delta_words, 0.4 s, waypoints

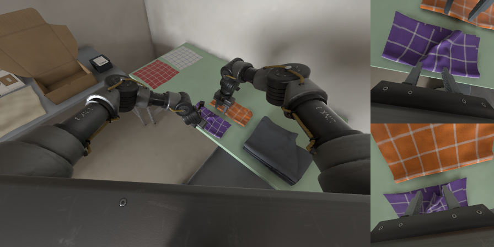R 220 645 508, 0 100 -1, 71 -1 -70, 50. L 97 670 425, 34 87 36, 73 0 -68, 50. Base. Head 3 58. Camera 1508, 0 85 53, 100 0 0

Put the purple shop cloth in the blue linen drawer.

R left 24 down 29 away 18 ccw 1 L right 2 down 8 near 1 B500500500 E499500
